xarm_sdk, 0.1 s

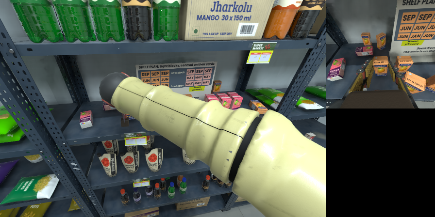R 592 242 105, 81 3 -59, 4 -100 -1, 45. Base. Head -10 32. Camera 62 178 401, 83 -15 -53, -17 -98 0
arm.set_servo_cartesian([592.5, 241.9, 105.0, -179.5, -53.7, 1.6])
arm.set_gripper_position(290)
base.move(0.0, 0.0, 0.0)
head.move(-10.0, 32.0)

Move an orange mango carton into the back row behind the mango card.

arm.set_servo_cartesian([601.1, 233.6, 102.0, -180.0, -53.6, 0.7])
arm.set_gripper_position(230)
base.move(-0.1, 0.2, 0.0)
head.move(-10.1, 32.2)
